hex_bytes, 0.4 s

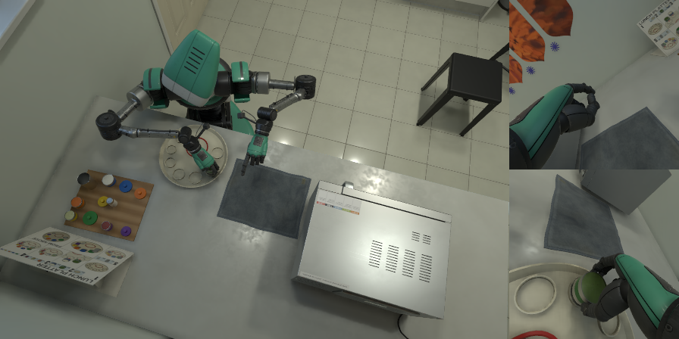R -216 1472 593, 1 100 0, 70 -1 -71, 52, tips 15 14 124, 24 81 125, 6 81 125, -10 43 56, -22 41 51. L -21 1285 520, -14 88 -45, 26 47 85, 0, tips 33 -78 95, 29 -110 121, 5 -40 64, -10 -38 59, -22 -38 54. Base. Camera 1522, 0 93 36, 100 0 0

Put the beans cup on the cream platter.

7F97F989A8008008009C1800800800800800800800800800800800800800800800800800800800800800FFF800800800800800800800800800800800800800800800800800800
